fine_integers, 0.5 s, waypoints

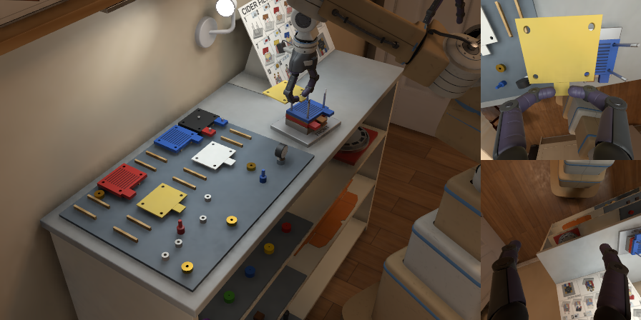R 388 -137 266, 0 0 -100, 0 100 0, 126, tips 0 -74 146, 0 74 147. L 429 313 143, 1 1 -100, 26 -96 0, 18, tips 0 19 131, 0 -16 131. Base. Camera -501 1059 871, 67 -41 -62, -52 -86 0
38803,-13664,26628,0,-31379,-18,12610,0,-7440,14611,0,7365,14673,42929,31337,14336,-31097,-4188,-178,1765,0,1874,13062,0,-1551,13085,0,0,0

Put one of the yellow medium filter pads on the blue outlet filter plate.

38617,-13155,26767,-4,-31401,20,12610,0,-7436,14613,0,7360,14675,42776,31829,14238,-31145,-4218,-218,311,0,1090,12639,0,-448,12488,512,-1687,-1
